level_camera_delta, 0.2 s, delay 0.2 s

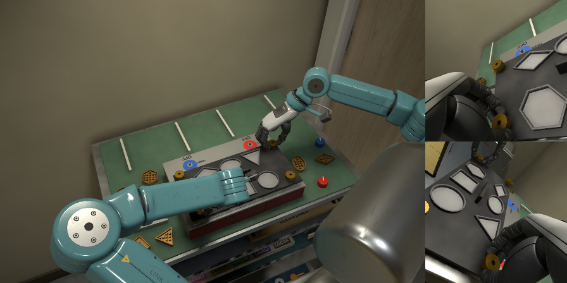R 156 748 685, 2 100 1, -98 2 -18, 17, tips 15 32 124, 24 64 125, 6 64 125. L -56 748 464, 1 100 0, 79 -1 -62, 19, tips 16 -29 124, 23 -63 125, 6 -63 125. Base. Camera 1683, -2 73 68, 100 3 0

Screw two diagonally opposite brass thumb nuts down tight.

R499499500500588502485t502518494i498490497m500491496 L499501499501588500484t500479493i499509497m499510497 B500500500
